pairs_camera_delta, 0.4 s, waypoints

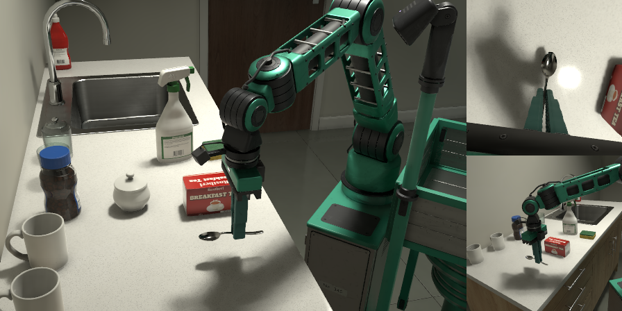R 10 157 1046, -3 88 48, -25 -47 84, 6. Camera 701, 3 -88 -48

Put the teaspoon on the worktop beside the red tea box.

position x=+3 y=+23 z=+3 rotation rx=-0.3 ry=-0.1 rz=+0.0 grip=-6
